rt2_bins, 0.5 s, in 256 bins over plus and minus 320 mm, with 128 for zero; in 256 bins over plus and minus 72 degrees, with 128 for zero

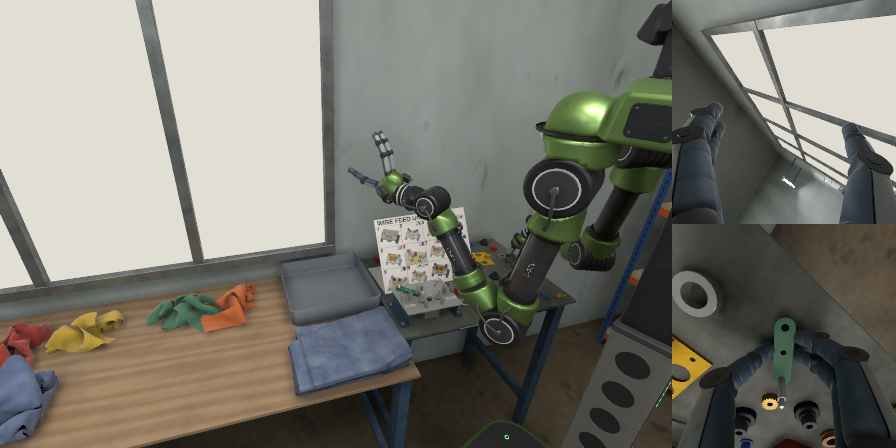R 432 -474 18, -3 -1 -100, -91 -41 3, 21, tips 0 -19 146, 12 19 147, -12 18 147. L 560 325 631, 77 16 62, 60 13 -79, 126, tips 0 75 145, 12 -74 147, -12 -74 147. Base. Camera -204 971 924, 73 -52 -45, -58 -81 -1

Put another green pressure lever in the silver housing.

0 128 128 128 128 128 129 248 128 129 126 128 128 127 128 128 127 128 128 128 128 128 128 0 128 128 128 128 128 128 128 128 128 128 128 128
